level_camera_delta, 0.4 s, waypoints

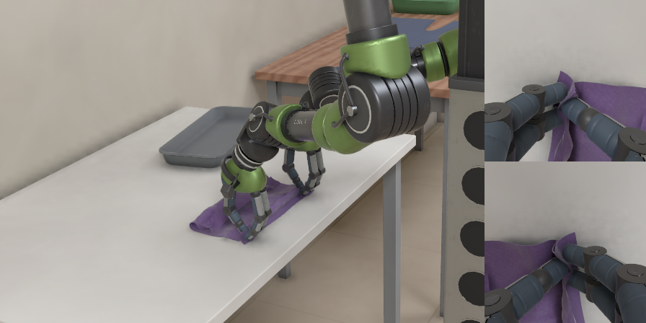R 85 698 1610, 0 100 0, 80 -1 -60, 0, tips 0 -6 146, 12 6 148, -12 6 148. L -38 699 1415, 0 100 0, -88 0 48, 0, tips 0 6 146, 12 -7 147, -12 -6 147. Base. Camera 718, -3 37 93, 100 7 0

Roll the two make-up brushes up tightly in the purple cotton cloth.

R496477503500500500501t500522488i500482491m500481491 L496478502500501501500t500479488i500518491m500519491 B500499500
